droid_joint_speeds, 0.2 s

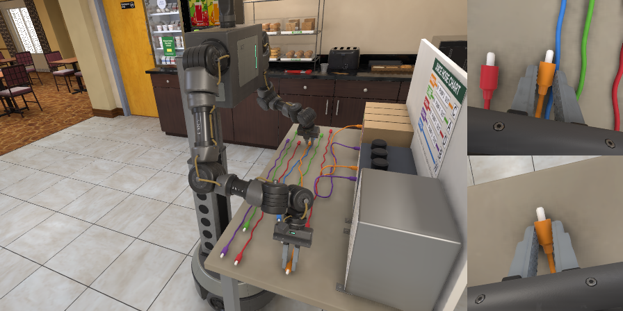R joints 7 26 1 87 -45 -93 129, 437 -495 16, 2 -46 -89, -100 -3 -1, 17. L joints -5 30 -28 112 -3 -104 118, 338 363 21, 5 45 -89, 100 -10 0, 19. Torso joints 919. Base. Camera 561 -1073 715, -39 79 -47, 91 41 -7

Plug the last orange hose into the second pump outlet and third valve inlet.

[0.00, 0.00, 0.00, 0.01, 0.00, -0.01, 0.00, 1.00, 0.00, 0.00, 0.00, 0.00, 0.00, 0.00, 0.00, 1.00, 0.000, 0.000, 0.000, 0.00]
